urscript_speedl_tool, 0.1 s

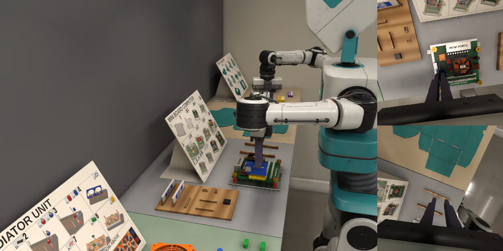R 342 553 1588, 0 100 0, 100 0 -9, 26. L 243 629 1215, 1 100 1, 31 -1 95, 5. Base. Camera 722, -1 36 93, 100 3 0

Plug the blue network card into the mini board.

speedl(in_tool([0.000, 0.000, 0.000, 0.00, 0.00, 0.00]), a=5) # right
rq_move(203) # right
speedl(in_tool([0.004, -0.009, 0.030, 0.00, 0.00, 0.00]), a=5) # left
rq_move(254) # left
set_base([0.000, 0.000, 0.00])
